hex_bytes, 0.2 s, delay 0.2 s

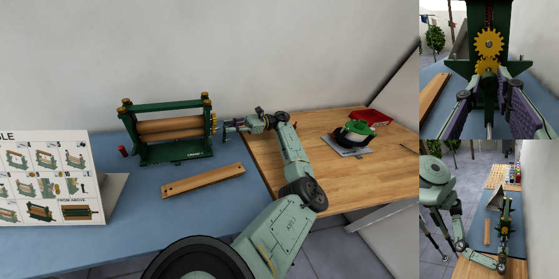R 82 400 508, -98 1 -18, -18 -1 98, 23. Base. Camera 513, 0 68 73, 100 0 0

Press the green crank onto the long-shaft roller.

8017FF8688047FF81CFFC800800800
